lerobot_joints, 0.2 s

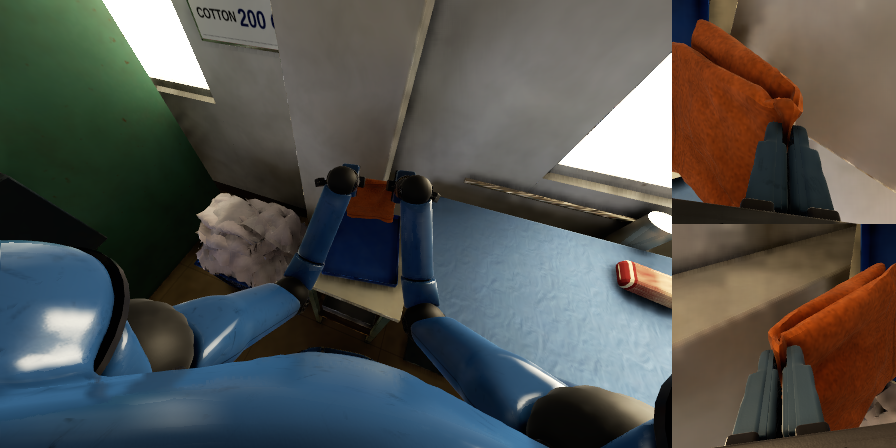R joints -13 22 106 -5 -81 -80, 676 -92 1129, 74 9 -67, -67 0 -74, 7. L joints -19 24 104 -9 -80 -76, 676 50 1130, 74 -9 -67, 67 0 74, 6. Torso joints 767. Base. Head 10 55. Camera 101 13 1682, 56 10 -82, 18 -98 0
{"right_j1.pos": -13.5, "right_j2.pos": 22.4, "right_j3.pos": 106.2, "right_j4.pos": -5.0, "right_j5.pos": -81.0, "right_j6.pos": -80.4, "right_grip.pos": 7, "left_j1.pos": -18.7, "left_j2.pos": 24.0, "left_j3.pos": 103.7, "left_j4.pos": -8.8, "left_j5.pos": -80.4, "left_j6.pos": -76.0, "left_grip.pos": 6, "t1.pos": 767.1, "forward.pos": 0.0, "left.pos": 0.0, "turn_left.pos": 0.0, "pan.pos": 10.1, "tilt.pos": 55.0}

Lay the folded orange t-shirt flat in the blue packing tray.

{"right_j1.pos": -13.0, "right_j2.pos": 23.8, "right_j3.pos": 102.1, "right_j4.pos": -4.8, "right_j5.pos": -77.9, "right_j6.pos": -80.4, "right_grip.pos": 4, "left_j1.pos": -18.0, "left_j2.pos": 25.5, "left_j3.pos": 99.5, "left_j4.pos": -8.4, "left_j5.pos": -77.5, "left_j6.pos": -76.2, "left_grip.pos": 4, "t1.pos": 767.1, "forward.pos": 0.1, "left.pos": 0.2, "turn_left.pos": 0.0, "pan.pos": 10.1, "tilt.pos": 55.1}
